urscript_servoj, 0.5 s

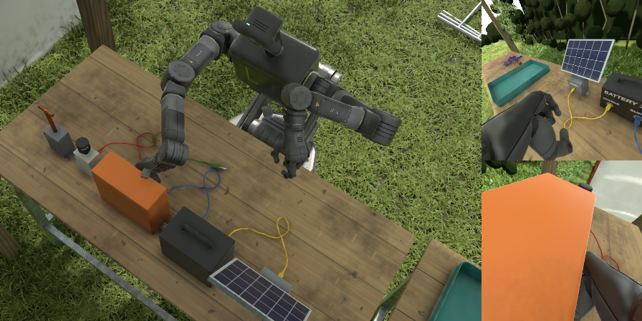R joints 123 -4 -104 36 -99 102 -47, 719 -75 45, 28 16 -95, -3 -98 -17, 13, tips 15 27 107, 18 65 108, 7 44 65, -10 43 57, -22 41 51. L joints 157 50 -97 104 86 -109 111, 518 280 248, 32 -19 -93, -50 -87 0, 15, tips 17 -26 106, 17 -68 108, 7 -43 74, -10 -40 66, -22 -39 60. Torso joints 108. Base. Camera 1232 537 1527, -45 -24 -86, -56 83 6
servoj([2.1535, -0.0712, -1.8111, 0.6360, -1.7196, 1.7744, -0.8177]) # right
rq_move(222) # right
set_thumb([0.015, 0.027, 0.107]) # right
set_index([0.018, 0.065, 0.108]) # right
set_middle([0.007, 0.044, 0.065]) # right
set_ring([-0.010, 0.043, 0.057]) # right
set_little([-0.022, 0.041, 0.051]) # right
servoj([2.7470, 0.8731, -1.6908, 1.8109, 1.4959, -1.9003, 1.9357]) # left
rq_move(216) # left
set_thumb([0.017, -0.026, 0.106]) # left
set_index([0.017, -0.068, 0.108]) # left
set_middle([0.007, -0.043, 0.074]) # left
set_ring([-0.010, -0.040, 0.066]) # left
set_little([-0.022, -0.039, 0.060]) # left
set_torso([0.108])
set_base([0.000, 0.000, 0.0000])

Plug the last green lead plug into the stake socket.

servoj([2.1809, -0.0443, -1.8013, 0.6895, -1.7098, 1.7970, -0.7994]) # right
rq_move(213) # right
set_thumb([0.017, 0.025, 0.106]) # right
set_index([0.017, 0.069, 0.108]) # right
set_middle([0.006, 0.044, 0.074]) # right
set_ring([-0.010, 0.041, 0.065]) # right
set_little([-0.021, 0.039, 0.059]) # right
servoj([2.7475, 0.8736, -1.6906, 1.8118, 1.4962, -1.9007, 1.9361]) # left
set_thumb([0.016, -0.025, 0.107]) # left
set_middle([0.007, -0.044, 0.073]) # left
set_base([0.000, 0.000, 0.0001])
